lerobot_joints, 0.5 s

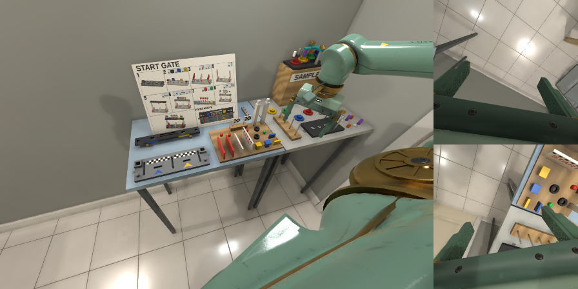R joints 59 112 -58 119 -107 90 -122, 314 -513 181, 4 2 -100, 96 27 4, 110. L joints 141 58 -128 105 -102 101 -173, 475 338 250, 0 0 -100, 0 100 0, 110. Torso joints 275. Base. Camera 156 -46 529, 54 -39 -74, -58 -81 0
{"right_j1.pos": 59.0, "right_j2.pos": 111.6, "right_j3.pos": -57.6, "right_j4.pos": 119.1, "right_j5.pos": -106.6, "right_j6.pos": 89.7, "right_j7.pos": -121.8, "right_grip.pos": 100, "left_j1.pos": 141.2, "left_j2.pos": 58.4, "left_j3.pos": -128.1, "left_j4.pos": 104.9, "left_j5.pos": -101.8, "left_j6.pos": 100.6, "left_j7.pos": -172.6, "left_grip.pos": 100, "t1.pos": 275.5, "forward.pos": 0.0, "left.pos": 0.0, "turn_left.pos": 0.0}

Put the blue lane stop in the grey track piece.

{"right_j1.pos": 83.9, "right_j2.pos": 104.8, "right_j3.pos": -82.1, "right_j4.pos": 118.6, "right_j5.pos": -118.3, "right_j6.pos": 96.0, "right_j7.pos": -102.3, "right_grip.pos": 100, "left_j1.pos": 141.1, "left_j2.pos": 58.4, "left_j3.pos": -128.1, "left_j4.pos": 105.0, "left_j5.pos": -101.9, "left_j6.pos": 100.5, "left_j7.pos": -172.5, "left_grip.pos": 100, "t1.pos": 276.4, "forward.pos": 0.0, "left.pos": 0.0, "turn_left.pos": 0.0}
